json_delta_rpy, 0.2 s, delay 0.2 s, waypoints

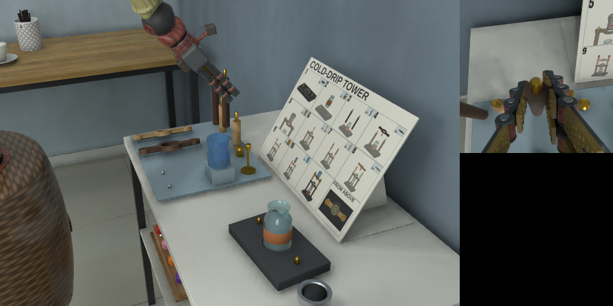R 712 188 165, 61 -16 -77, -25 -97 0, 19. Base. Camera 83 -908 664, 44 76 -48, 86 -51 -2

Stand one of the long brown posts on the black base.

{"arm": {"position": {"x": -29.7, "y": -19.2, "z": 33.7}, "rotation": {"roll": -0.1, "pitch": 0.5, "yaw": -0.2}, "grip": 0.08}, "base": {"forward": -0.2, "left": -0.8, "turn_left": 0.0}}
